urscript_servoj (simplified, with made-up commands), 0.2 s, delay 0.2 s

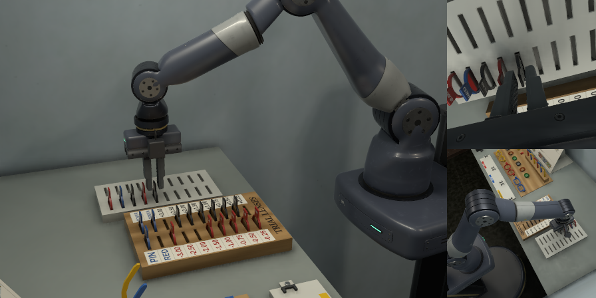R joints 17 48 68 0 63 -101, 578 -155 57, 1 0 -100, -100 10 -1, 13. Torso joints 456. Camera 872 857 609, -37 -83 -41, -91 41 0
servoj([0.2931, 0.8404, 1.1895, 0.0056, 1.1065, -1.7700])
rq_move(225)
set_torso([0.456])

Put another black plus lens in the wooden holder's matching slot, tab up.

servoj([0.2925, 0.8425, 1.1845, 0.0052, 1.1104, -1.7692])
rq_move(255)
